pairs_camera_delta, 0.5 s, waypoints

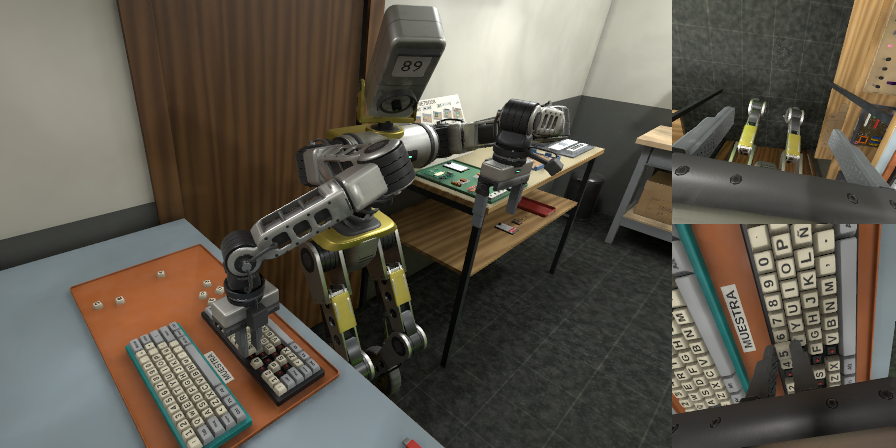R -163 231 755, -4 88 47, 72 -30 62, 17. L 342 -21 861, -4 88 47, -82 24 -52, 110. Base. Camera 619, 4 -88 -47

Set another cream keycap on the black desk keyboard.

R: position x=+2 y=+7 z=+0 rotation rx=-0.2 ry=+1.7 rz=+1.0 grip=-6 | L: position x=-1 y=+0 z=+0 | base forward=+0 left=+0 turn_left=-0.1
